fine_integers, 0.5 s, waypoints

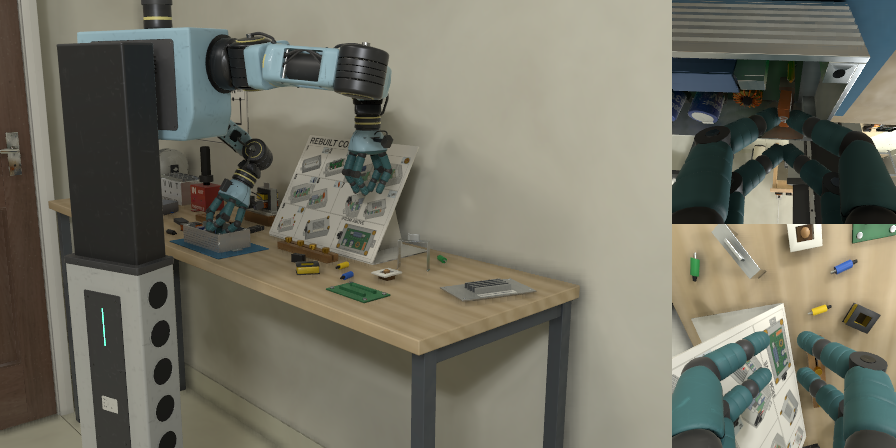R 302 -377 181, 0 0 -100, -87 49 0, 22, tips 19 -19 131, 19 19 131, -19 19 131, -19 -19 131. L 235 16 54, -54 21 -81, -32 -95 -3, 2, tips 17 9 129, 19 -9 130, -19 -6 130, -19 4 131. Base. Camera -1197 -1167 461, 84 49 -21, 50 -86 -1
30226,-37723,18115,-15912,27075,30,2192,1881,-1933,13067,1857,1878,13091,-1857,1926,13147,-1857,-1944,13136,23456,1617,5423,-28351,4556,8983,225,1743,905,12852,1857,-940,13037,-1857,-564,13001,-1857,429,13061,0,0,0

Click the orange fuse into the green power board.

30339,-37794,18094,-15913,27078,39,2150,1881,-1936,13064,1857,1882,13085,-1857,1999,13140,-1857,-2019,13130,23452,1587,5910,-28183,4494,9072,765,1798,1251,12876,1857,-1149,13041,-1857,-783,13006,-1857,679,13062,-3,-9,0
